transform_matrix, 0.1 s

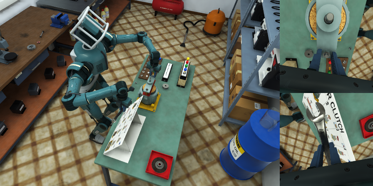R 430 -347 1101, 0 0 -100, 98 -20 0, 17. L 506 133 999, -1 0 -100, -99 17 1, 26. Base. Camera 737 -1047 2150, -18 63 -76, 95 32 4
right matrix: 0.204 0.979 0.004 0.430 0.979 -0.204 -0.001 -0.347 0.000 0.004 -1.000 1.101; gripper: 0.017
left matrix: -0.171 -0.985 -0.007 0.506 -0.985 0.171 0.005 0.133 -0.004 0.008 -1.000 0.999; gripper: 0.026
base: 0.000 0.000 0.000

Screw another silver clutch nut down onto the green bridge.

right matrix: 0.204 0.979 0.004 0.430 0.979 -0.204 -0.001 -0.346 0.000 0.004 -1.000 1.101; gripper: 0.000
left matrix: 0.340 -0.940 -0.011 0.506 -0.940 -0.340 0.005 0.133 -0.009 0.009 -1.000 0.999
